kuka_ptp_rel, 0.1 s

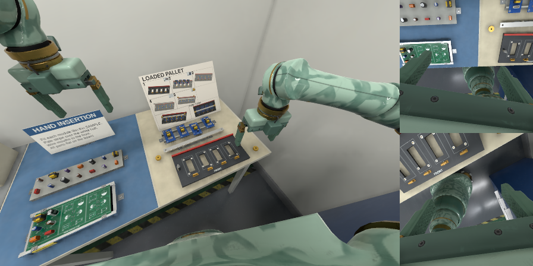R joints 83 60 -75 130 129 -120 110, 362 -243 233, 0 0 -100, 0 -100 0, 110. L joints 111 49 -88 102 148 -126 100, 456 241 355, 0 0 -100, 0 -100 0, 110. Torso joints 378. Base. Head -10 50. Camera 129 -14 590, 63 -11 -77, -17 -98 0

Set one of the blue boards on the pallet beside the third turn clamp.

R: PTP_REL {A1 -0.01, A2 0.08, A3 0.02, A4 0.09, A5 0.00, A6 0.02, A7 0.00}
L: PTP_REL {A1 0.05, A2 0.01, A3 -0.01, A4 0.09, A5 0.03, A6 0.01, A7 0.08}
SET_base({forward 8.0, left -1.3, turn_left 0.26})
